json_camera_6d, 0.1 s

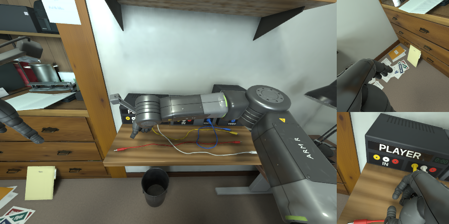R -145 93 483, -47 76 45, 12 -44 89, 5, tips 17 33 106, 18 63 108, 6 43 74, -10 41 66, -21 39 60. L -354 53 262, -2 75 66, 98 14 -13, 96, tips 15 12 123, 21 -106 124, 4 -106 125, -13 -107 122, -28 -104 102. Base. Head -20 22. Camera 405, 6 -86 -51
{"right": {"position": [-0.145, 0.093, 0.483], "rotation": [-0.877, -0.467, -0.115, 0.120, -0.444, 0.888], "gripper": 0.005, "thumb": [0.017, 0.033, 0.106], "index": [0.018, 0.063, 0.108], "middle": [0.006, 0.043, 0.074], "ring": [-0.010, 0.041, 0.066], "little": [-0.021, 0.039, 0.060]}, "left": {"position": [-0.354, 0.053, 0.262], "rotation": [0.190, -0.640, 0.744, 0.981, 0.141, -0.130], "gripper": 0.096, "thumb": [0.015, 0.012, 0.123], "index": [0.021, -0.106, 0.124], "middle": [0.004, -0.106, 0.125], "ring": [-0.013, -0.107, 0.122], "little": [-0.028, -0.104, 0.102]}, "base": [0.000, 0.000, 0.000], "head": [-0.346, 0.383]}

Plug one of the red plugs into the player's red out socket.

{"right": {"position": [-0.158, 0.110, 0.481], "rotation": [-0.899, -0.362, -0.248, -0.046, -0.485, 0.873], "gripper": 0.006, "thumb": [0.017, 0.033, 0.106], "index": [0.018, 0.062, 0.108], "middle": [0.006, 0.043, 0.074], "ring": [-0.010, 0.041, 0.067], "little": [-0.021, 0.039, 0.060]}, "left": {"position": [-0.354, 0.053, 0.262], "rotation": [0.190, -0.639, 0.745, 0.982, 0.140, -0.130], "gripper": 0.096, "thumb": [0.015, 0.012, 0.123], "index": [0.021, -0.106, 0.124], "middle": [0.004, -0.106, 0.125], "ring": [-0.013, -0.107, 0.122], "little": [-0.028, -0.104, 0.102]}, "base": [0.000, 0.000, 0.000], "head": [-0.346, 0.383]}
